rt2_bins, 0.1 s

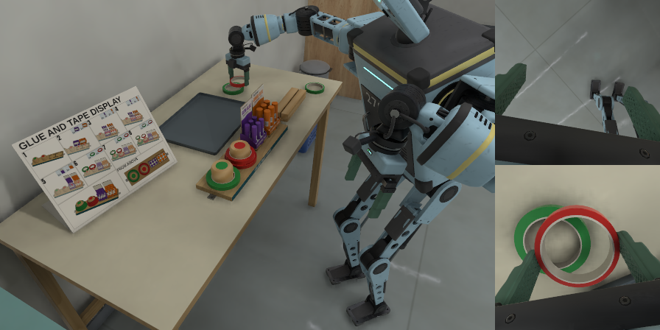R 382 -697 61, -2 -1 -100, -51 86 0, 85. L 395 341 286, 20 1 -98, -12 -99 -3, 110. Base. Camera 779 807 833, -21 -74 -64, -96 29 -3

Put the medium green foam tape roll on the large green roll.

0 116 140 124 128 128 139 58 128 128 128 128 128 128 1 128 128 128
